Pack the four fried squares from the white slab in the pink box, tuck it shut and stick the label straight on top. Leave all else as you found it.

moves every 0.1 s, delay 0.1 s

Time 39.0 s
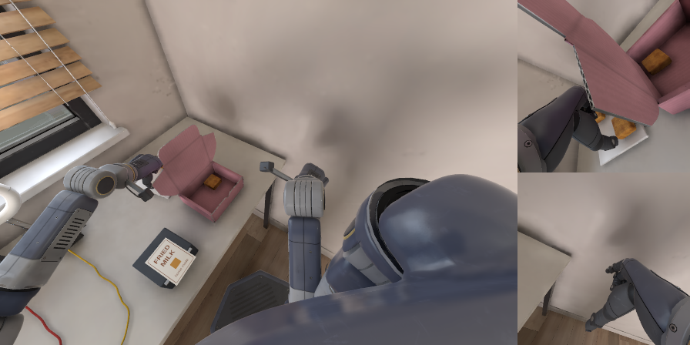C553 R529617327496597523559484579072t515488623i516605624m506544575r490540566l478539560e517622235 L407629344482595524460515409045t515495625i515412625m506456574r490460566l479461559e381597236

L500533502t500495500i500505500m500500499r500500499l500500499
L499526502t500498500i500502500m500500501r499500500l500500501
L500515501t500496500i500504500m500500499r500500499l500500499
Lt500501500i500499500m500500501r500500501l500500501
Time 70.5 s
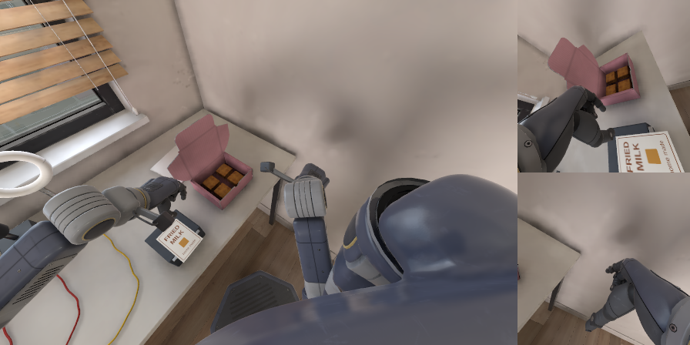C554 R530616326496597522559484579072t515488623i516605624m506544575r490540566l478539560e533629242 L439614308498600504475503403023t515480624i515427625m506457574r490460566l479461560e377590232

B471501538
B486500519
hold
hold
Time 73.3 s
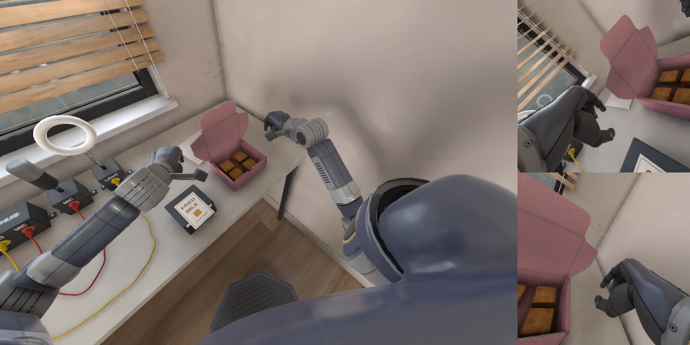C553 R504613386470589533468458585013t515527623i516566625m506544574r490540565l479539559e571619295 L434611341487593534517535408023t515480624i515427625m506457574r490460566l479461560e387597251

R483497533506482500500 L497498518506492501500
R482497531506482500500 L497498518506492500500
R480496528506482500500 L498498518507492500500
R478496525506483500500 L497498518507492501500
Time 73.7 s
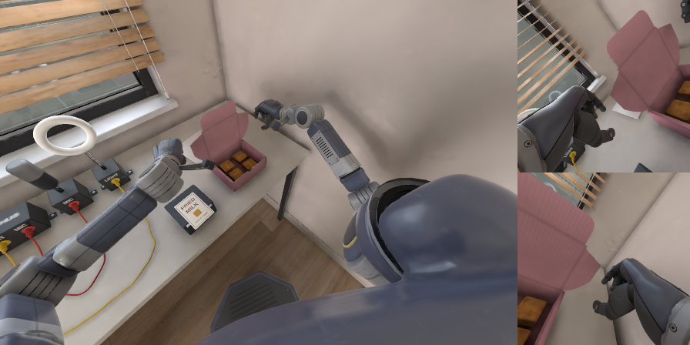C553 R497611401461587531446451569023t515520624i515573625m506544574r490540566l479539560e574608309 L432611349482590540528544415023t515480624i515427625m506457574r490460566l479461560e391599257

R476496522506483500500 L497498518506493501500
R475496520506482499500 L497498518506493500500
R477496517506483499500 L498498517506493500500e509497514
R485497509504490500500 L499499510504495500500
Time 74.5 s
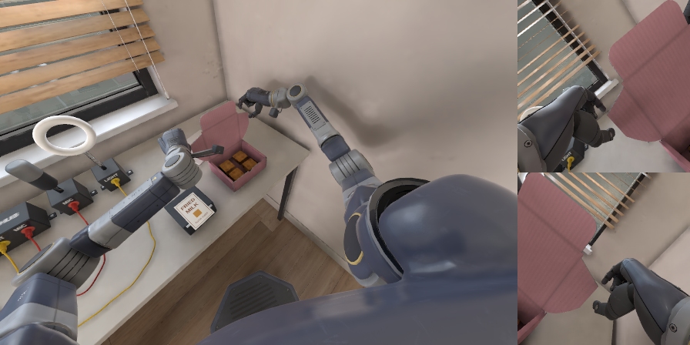C554 R483609414452584525426446540024t515520624i515573625m506544574r490540566l479539560e561596325 L431610361474584548540554426023t515480624i515427625m506457574r490460566l479461560e397599265

hold
hold
hold
R500498497
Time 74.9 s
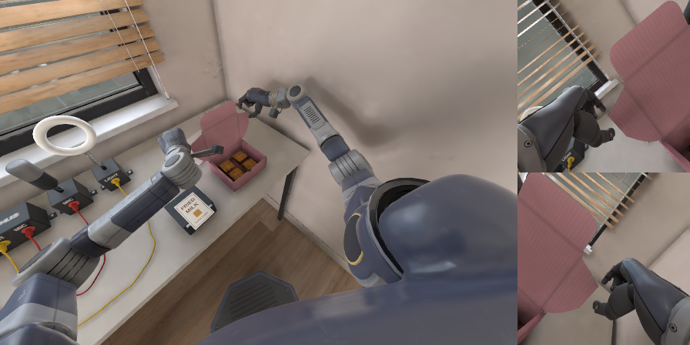C554 R483610414452584525426446539024t515520624i515573625m506544574r490540566l479539560e561596325 L431610361474584548540554426023t515480624i515427625m506457574r490460566l479461560e397599265

R500498496 L499499498
hold
hold
hold
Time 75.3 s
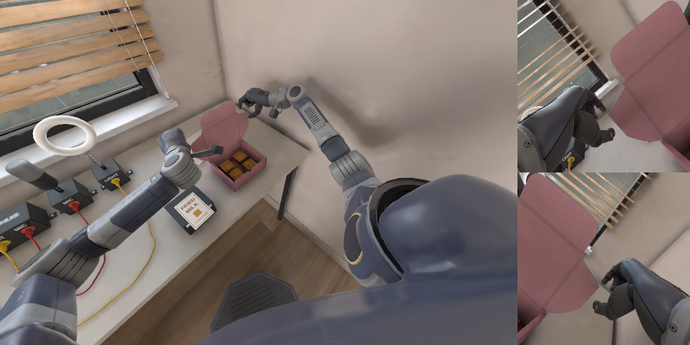C553 R483609413452584525426446539024t515520624i515573625m506544574r490540566l479539560e561597325 L431609361474584548540554426023t515480624i515427625m506457574r490460566l479461560e397599265

R494498494 L504499503
R488497489 L508498507
R490498488500499500500 L510498506
R496498488 L509499502
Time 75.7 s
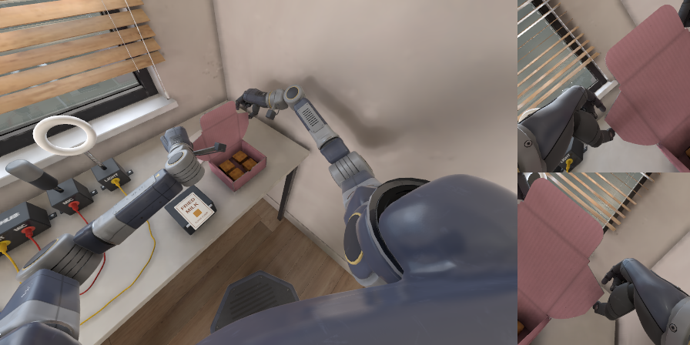C553 R480609411452584525426446539024t515520624i515573625m506544574r490540566l479539560e561597324 L433609363474584548540554426023t515480624i515427625m506457574r490460566l479461560e398598267

R501499488 L509500498
R503499487t503501500 L510500495
R503499485e509504493 L513499494
R502500483t507502500e510505492 L516499494t505499500
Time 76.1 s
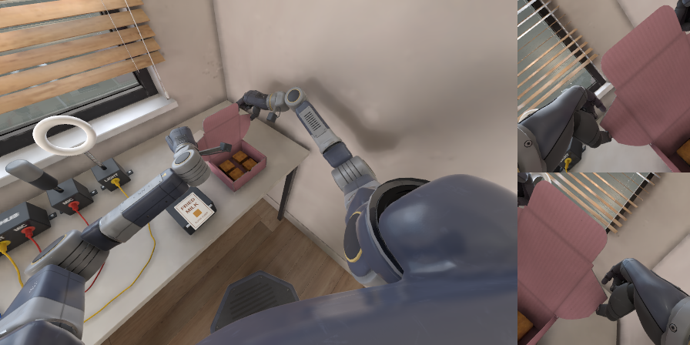C554 R481609407452584526426445538025t510519624i515573625m506544574r490540566l479539560e563600322 L436609362474584548540554426024t511480624i515427625m506457574r490460566l479461560e401598269

R500500481t508502501 L518499495t508499500
R498500480t511503501 L519499497t509497500
R496499481496501501500t513505501 L517499500501499496500
R496500485492502501500t513505500 L513500501501498492500t511496501
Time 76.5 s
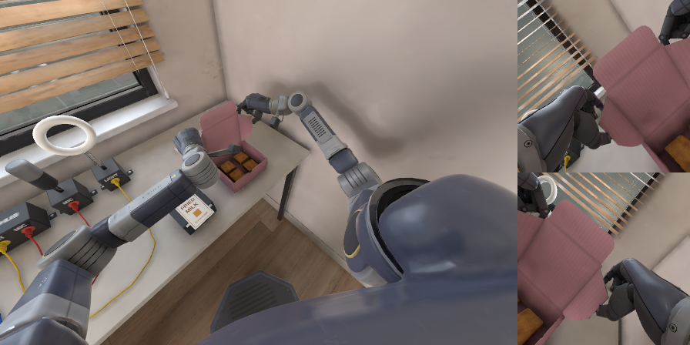C553 R482608401452584525426445538026t511518624i515573625m506544574r490540566l479539560e567602318 L443609361475584548540554426025t511481624i515427625m506457574r490460566l479461560e403599271

R496501491487502501500 L507500501502497488500t510496501e505503501
R496500496484503502500t506503500 L502500501502496484500e502505497
R496499497482504502500t503503500 L500500500503496482500
R497499497482504502500t502502500 L501500499503496482500
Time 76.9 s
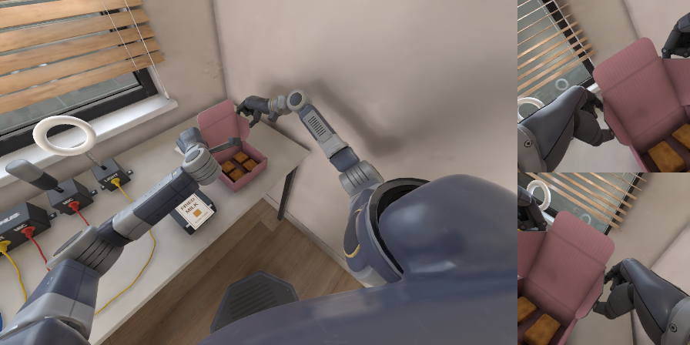C554 R482609397450586510428453552023t519521624i515573625m506544574r490540566l479539560e568601319 L446609362489587549553547429022t518479625i515427625m506457574r490460566l479461560e406600272

R498499496482503502500 L501499499503497482500t503499499
R498499496482503502500t501502500 L501500500502497482500t502499499
R498500497484503502500 L501500500502497484500e502506494
R497500497486503502500t501501500i500499500 L502501500502497486500t500499500
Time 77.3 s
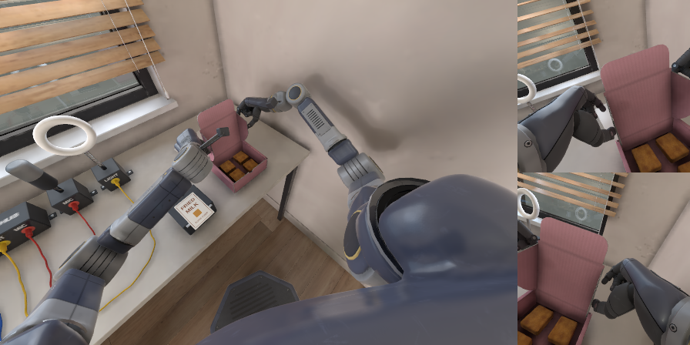C553 R481610396448585490432467566022t517522625i515573625m506544574r490540566l479539560e567597322 L448610362510585552567533433022t518478624i515427625m506457574r490460566l479461560e407605268

R497500496486503502500 L502501500502497486500t499500500i500501500
R497500496486503502500t502501500e497492507 L502502500502497486500t499500500
R497500496486503501500t502500500 L501501501502497487500t500496499i500505499m500500499r500500499l500500499
R497501496488502501500t501501500 L502501501502498488500t501499500i500502500m500500501r500499500l499500500
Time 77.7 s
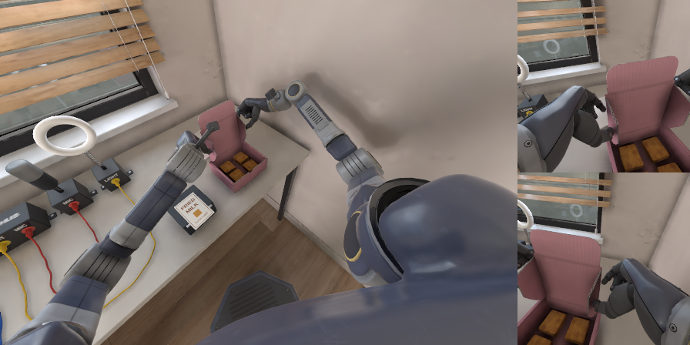C554 R480610394445580475436480574021t516523625i515572625m506544574r490540566l479539560e565594324 L449610363524580555575520437021t514478624i515427625m506457574r490460566l479461560e409609265

R495501494492501501500t500506499i500495499m500500499r500500499l500500499 L504500503502499492500t502494499i500506499m500500499r500500499l500500499
R493499492t501511498i501489498m500500497r500500497l500500498 L505499505501499497500t503487498i501512498m500500497r500500497l500500498
R492499491t502519495i502481495l501500497 L507499506t504477494i503522493r500500497
R493499492t504527491i503475492m500500497r500500497 L508499506t505475492i504525491m500500497r500500497l501499497
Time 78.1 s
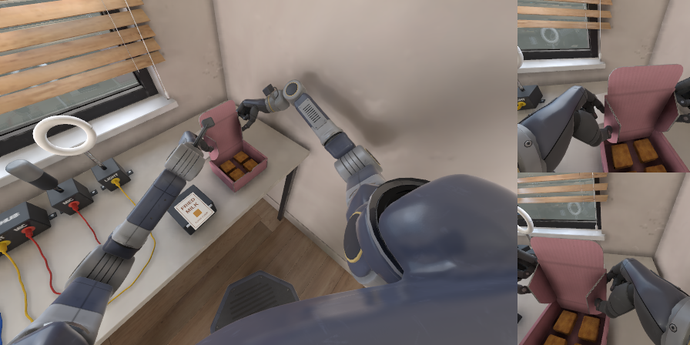C553 R478610392444576467437487577013t513527624i516567624m506544572r490540565l478539558e564593326 L451610365531576557578514439011t513471623i515433625m507457572r490460564l478461558e410610265

R493499493t504523492m500500497r500500497l501501497 L506499506t505479493i504522492m500500497r500500497e501493509
R492499494t503518493i503481493m500500497r500500497 L505499506m500500497l501499498
R490500493t501511496i503482493m500500497r500500497l501501498 L505499506t505486495m500500497r500500497l500500498
R489500492t501512496m500500497r500500497l500500498 L505499506t506485495i501515494m500500497l500500498
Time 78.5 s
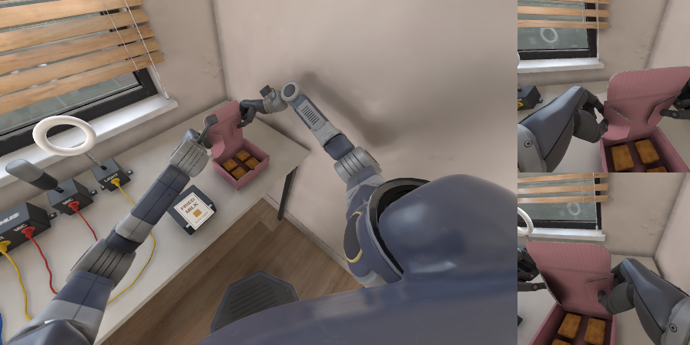C554 R476610391444576468438487577000t515541620i516557622m506544568r490540561l479540555e564594325 L452611368530577556578513439000t511459620i518445622m507457568r490460561l479460555e411608267

R489500491t502514495i503482493m500500497l500500498 L506499506t508486495i501517493m500500497r500499497l500500498
R489501492t503514495i503485494m500500497r500501497l500500498 L506499505t510489497i502514495m500500497l500499498
R493501494t503508498i502491497m500500497l500501498 L504500500t508495499i501509497r500499498l500499498
R497501496t502504499i501495498m500500498 L502500496t506498501i501505499m500499499
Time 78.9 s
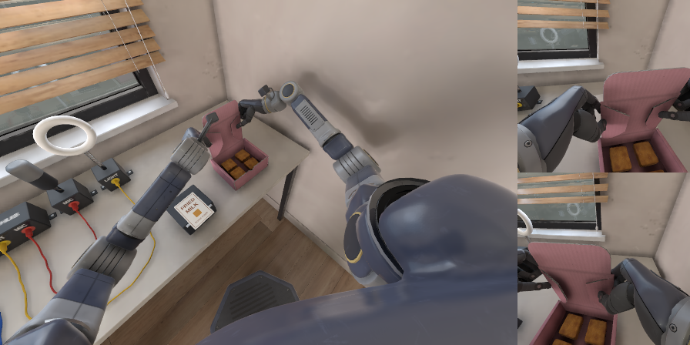C553 R475610392443576468438487578000t514541621i516557623m506544564r490541558l479540553e563594326 L452610369530577557579513440000t508457619i517444623m507457565r490459558l478459553e411608269

R501500498t501501499i500498499m500500501r500499501l500500501 L500499493t502500500i500502499m500500501r500501500l500501500
R505499500t500500499i499500500 L498499491t500500499i500500499r500501501l500501501
R510498506t500499500i500501500 L492500487t500501499i500499499r500500501
R515498512i500500499m500500501 L487499484t499499499i500501499
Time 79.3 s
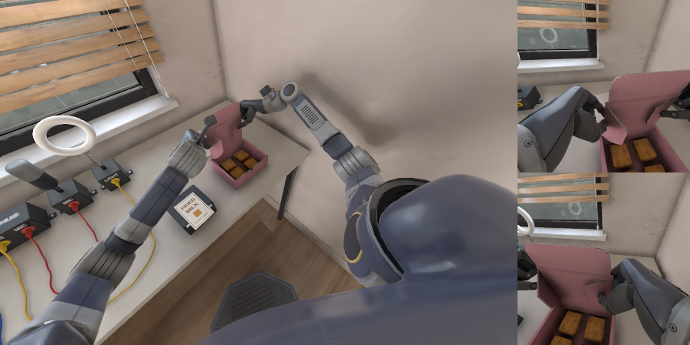C554 R477610392444576467437487577000t514538621i516559623m506544564r490540559l478540553e563594325 L451610366531576557578514439000t509458620i517443623m507457565r490460558l478460552e411609267

R515495514t500500499i500500499 L484495484t500508501i499495501m500500502r500500502l501500502
R513492514t501494500i500503500m500500502r500500501l500500501 L485493485t503513503i499491502m500500505e490501489
R508493509t501490501i499507501r500500503l500499503 L490495490t505514504i499490502m500500504l500500502
Rt502487503i499510502m500498504r500500503l500499504 Lt505510504i499493502r500500502l500500502
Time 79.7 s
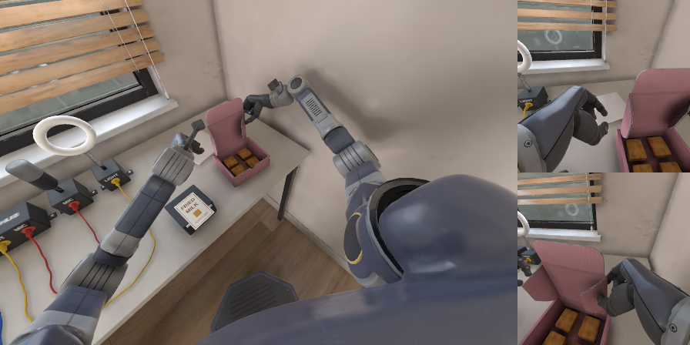C553 R483608398444576468437487577005t513534622i516562624m506544566r490540559l478540554e563591328 L445609360531576557578514439005t510467621i516437624m507457568r490460560l479460554e407611261

Rt502488503i499506502m500498505r500499503l501499504 Lt504506502i500496501m500500502
Rt503490502i500502501r500500502l501500503 L500499499i499498501r500500502l500500502
Rt502494501r500500502 Lm500500502r500500502
Rm500500502r500500502l500500502 Lm499500502l500500502
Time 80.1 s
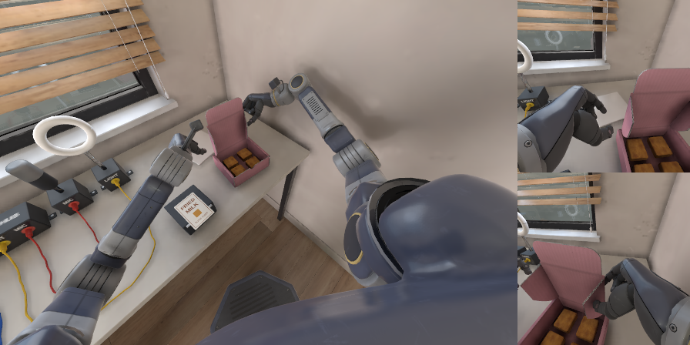C553 R483608399444576468437486577021t515520625i515570626m506542571r490539563l479539558e562590328 L445609360531576557578514439016t514475624i515431625m507457571r490460562l478460556e407611260

Rt501500501m500500502r500500502 L500499500t500501501i500499500m499500502r500500502
Rt501501500 L502500507500503500500m500500502r500500502l500500502
Rt501503500m500501502r500501501 L504501514500506500500m500500502
Rt500503500r500501501 L505502518500507500500m500499502r500500502l501500501
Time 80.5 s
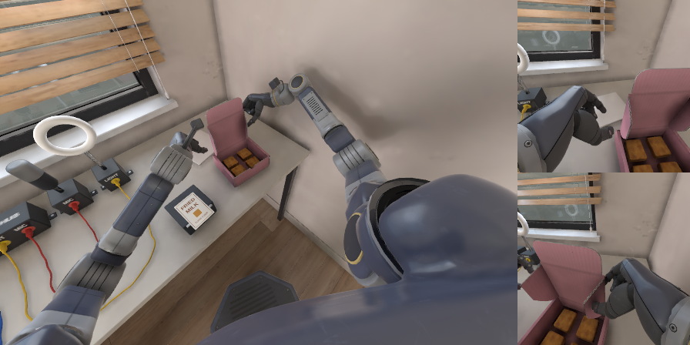C553 R483608399444576468437487577022t516519625i515570626m507542573r490540565l478539560e562590328 L446609363532577555576514436017t514476625i515430625m506457573r490460564l478460558e407611261

Rt500504500 L506502518500507500500i500501500l501501501
Rt500504500m500501501 L511503515
Rt500504499 L516503512t501498500
L515501510i500502500
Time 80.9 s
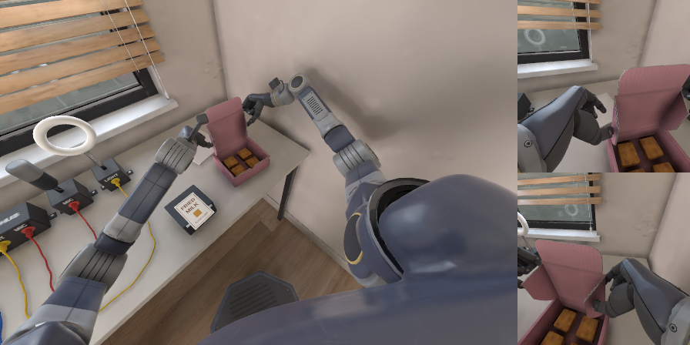C553 R483608399444576468437487577020t516522625i515570626m507543574r490540566l479539560e563590328 L450610370537577552571514431017t514476625i515430626m506456574r491460566l479461560e407608265

Rt500503499 L511500508t501497500i500503500
L509500507t501493499i500506499m500500499r500500499l500500499e504494510
L509500507t502487497i502512497m500500497r500500497l500500497e504493510
Rt500502500 L508500507i502512497l501500497
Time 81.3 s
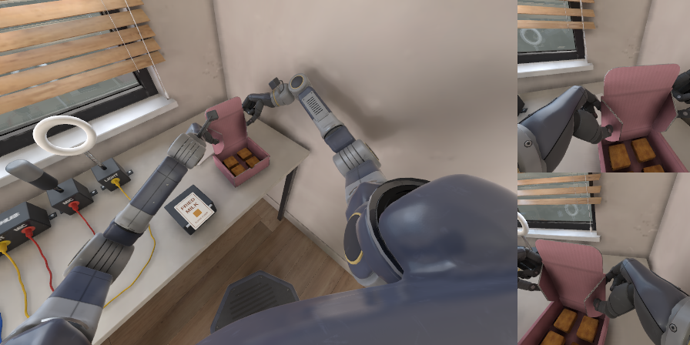C553 R483608399444576468437487577017t515525624i515570626m507543574r490540566l479539560e563590328 L455611374536577553571514431012t514471624i515433625m506456574r491460566l479461559e410606270

L506500506t502488496i502512496m500500497r500500497
L505499506t501493498i501509498m500500497r499500497l501499497
Rt501501500 L504499504t501492497i501510497m500500497
L500498499t502491497i502512496m500500497r500500497
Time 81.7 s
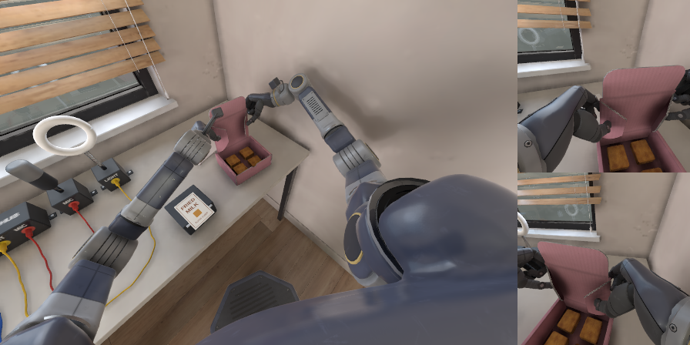C554 R483608399444576468437487577017t514525624i515570626m507543574r490540566l479539560e563590328 L457611378536577553571514431002t515464623i516438624m506456570r490460562l479460556e412604273

Rt502500500 L496499493t501492497i501509497l500500499
L493499490t500498500i500502500m500500501r500500501l500501500
L491498489t500502501i500497501l500500501
Rt501500500 L488498487t500504501i500496501
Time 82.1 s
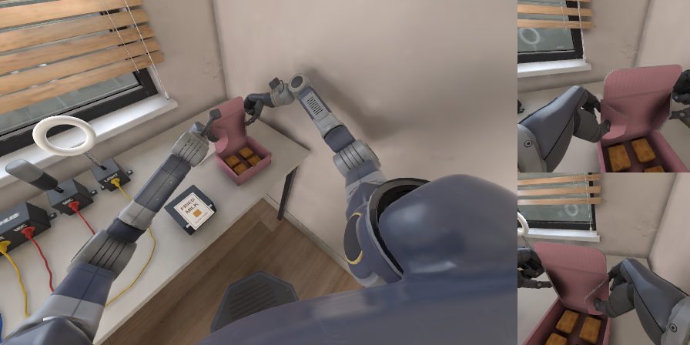C554 R483608398444576468437487577017t515525624i515570626m507543574r490540566l479539560e563590328 L455611375536577553571514431000t515463622i516439624m506456568r490460560l479461554e411605271

L485499485t501500500i500500499
L483496485t500501500i500500499e488503488
Rt501499500 L483493487t500506500i499496500m500500502r500500501l500500501
L489494492t500508501i499494501r500500502l500500502
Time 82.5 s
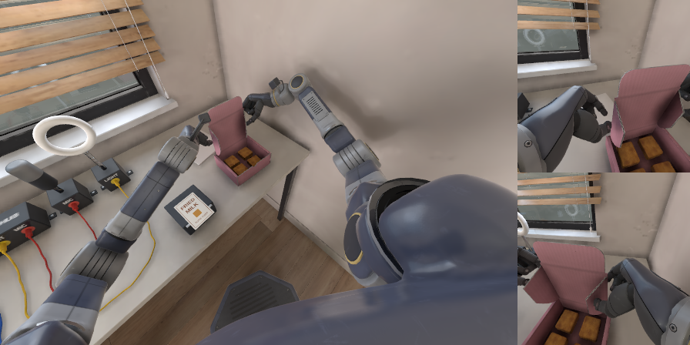C553 R483608399444576468437487577017t515525624i515570626m507543574r490540566l479539560e562590328 L449609370536577553571514431003t515465623i516438624m506456569r490460562l479460555e408607266

L496497496t500508501m500500502l500501503
Lt500505501i499497501m500500502r500500502
Lt500503501m500500502r500500502l500500502
Li500499501m500500502r500500502
Li500499500r500500502
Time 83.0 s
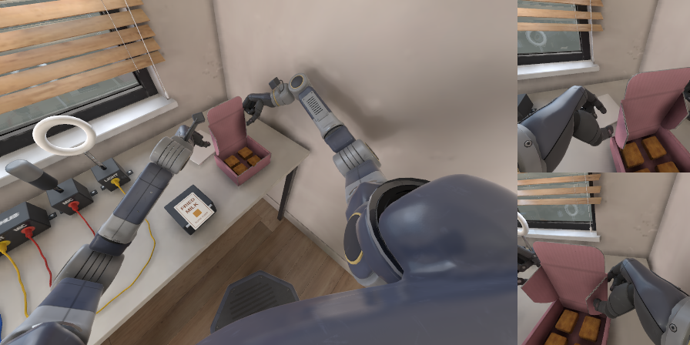C554 R483608399444576468437487577018t515524624i515570626m507543574r490540566l479539560e562590328 L447608368536577553571514431016t515475624i515431625m507456573r490460565l478461559e406607264

R500498499501500500500t501498500i500501500
R503496501506500499500 Lm500500501
R506494503511500498500t500497500e507499498
R507493504513500498500i500501500e508500497
R507492505514500499500i500502500e506501497
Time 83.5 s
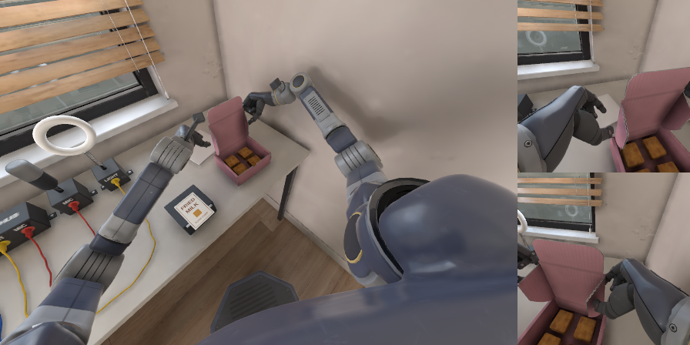C554 R485607400445580474437481575020t516522624i515571626m507544574r490540566l479539560e564590327 L447608369536577553571514431017t515475624i515431625m507456574r490460566l478461559e406607265

R506493505514499499500
R506494504513499498500
R504496502508500499500
hold
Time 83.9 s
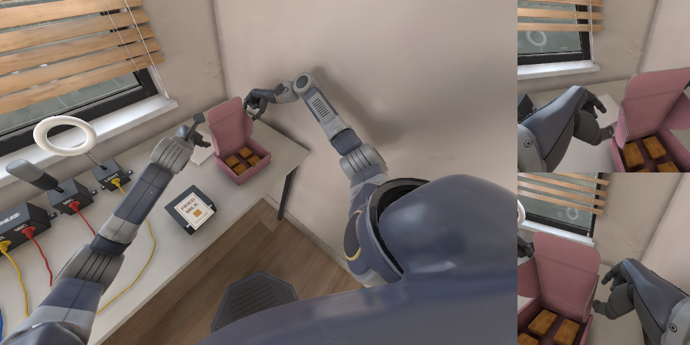C553 R488605403447585490436468569022t515521624i515572626m507544574r490540566l479539560e567591325 L447609369536577553571514431017t515475624i515430625m507456574r490460566l478461559e406607265

hold
hold
L511504504500497500500
L522507510500495500500t501499500i500502500
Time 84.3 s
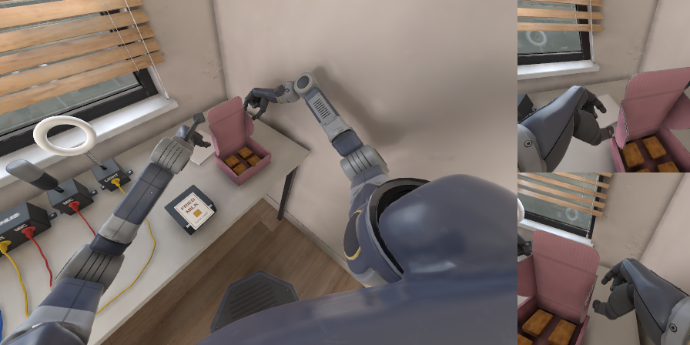C553 R488605404447585492436466569022t515521624i515573626m507544574r490540566l479539560e568592325 L448609369536577553572514432017t515475624i515430625m507456574r490460566l478461559e406607265

R500499499 L521505511t501495499i501504499m500500499r500500499
L513501510t501490498i501509498m500500497r500500497l501500498
L509499509t502485496i502513497
L508499508m500500497r500500497l501499497
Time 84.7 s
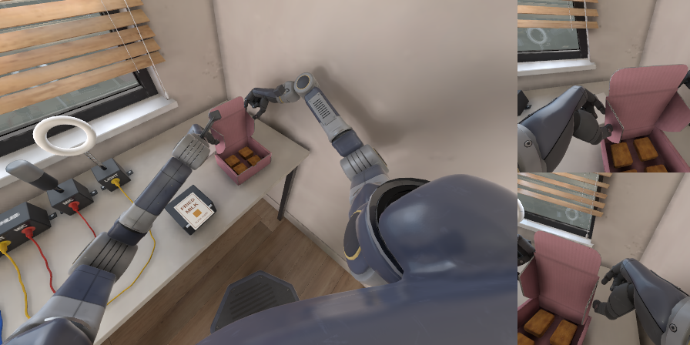C554 R488605404447585492436466569022t515521624i515573626m507544574r490540566l479539560e567592325 L455611374534577554574514434009t514469623i516435624m507456572r490460564l479461558e412606270

L507499507t501496499i500504499m500500497r500500497
L505499506t501498500i500503499m500500497r500500497l500500498
L503499506m500500497r500500497l500500498
Rt501501500 L503500506t502497500i501504499m500500497r500500497l500500498
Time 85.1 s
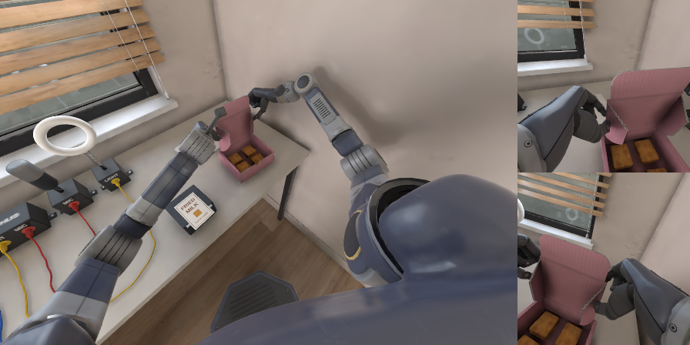C553 R488605404447585492436466569023t514521624i515573626m507544574r490540566l479539560e567592325 L458611378534577554574514434000t514463622i516440623m507456569r490460561l479460555e414604274

L502500504t502495499i501506499m500500497l500499498
L500500502t502494498i501507498m500500497r500499497l500499498
Rt502501501 Lt502493497i501509497m500500497l500499498e498497502
Lt502491497i501511496l500499498
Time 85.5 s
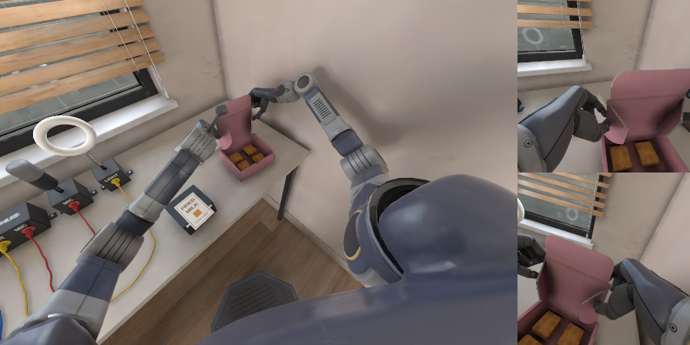C554 R488605404447585492436466569022t514521624i515573626m507544574r490540566l479539560e567592325 L458611380534577554574514434000t514461622i517441623m507456565r490460558l478459553e415603275

Rt503501501 L499500496i501510497m500499498r499499499
Rt503501500 L498499493t502494499i501508498
L498499492t502499501i500502500r500498499
L497500491t501502502i500499501
